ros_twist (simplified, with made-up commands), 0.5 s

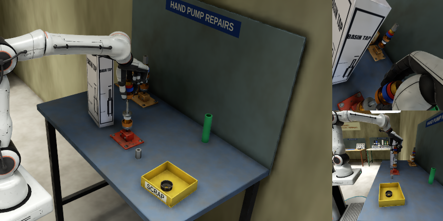R 623 6 244, 0 0 -100, 90 43 0, 38, tips 22 36 177, 34 95 178, 9 96 178, -14 61 80, -31 59 72. Camera -286 -1073 981, 63 59 -50, 71 -70 7

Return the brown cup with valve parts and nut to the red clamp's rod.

twist: {linear: {x: -0.001, y: -0.002, z: -0.061}, angular: {x: 0.00, y: 0.00, z: 0.00}}
gripper: {position: 0.023}
thumb: {thumb_x: 0.000, thumb_y: 0.000, thumb_z: 0.000}
index: {index_x: 0.000, index_y: 0.000, index_z: 0.000}
middle: {middle_x: 0.000, middle_y: 0.000, middle_z: 0.000}
ring: {ring_x: 0.000, ring_y: 0.000, ring_z: 0.000}
little: {little_x: 0.000, little_y: 0.000, little_z: 0.000}
